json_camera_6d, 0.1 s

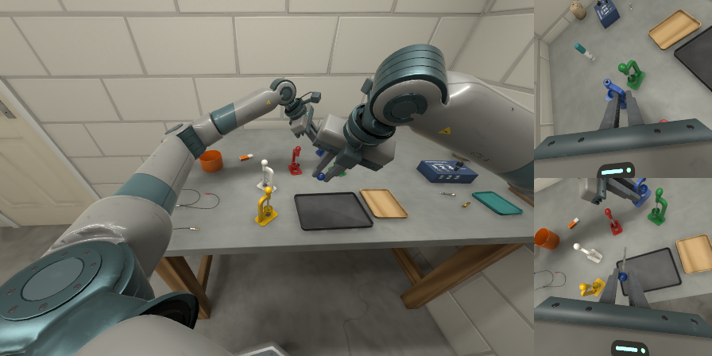R 141 -10 455, -11 39 92, 92 39 -5, 20. L 215 -129 693, 65 54 54, -26 82 -50, 14. Camera 1286, 0 -78 -63
{"right": {"position": [0.141, -0.010, 0.455], "rotation": [0.382, -0.833, 0.399, 0.917, 0.395, -0.055], "gripper": 0.020}, "left": {"position": [0.215, -0.129, 0.693], "rotation": [0.715, -0.184, -0.675, -0.264, 0.823, -0.504], "gripper": 0.014}}

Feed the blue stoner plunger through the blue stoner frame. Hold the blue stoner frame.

{"right": {"position": [0.147, -0.053, 0.441], "rotation": [0.520, -0.713, 0.470, 0.839, 0.530, -0.124], "gripper": 0.000}, "left": {"position": [0.197, -0.113, 0.659], "rotation": [0.641, -0.030, -0.767, -0.404, 0.836, -0.370], "gripper": 0.000}}
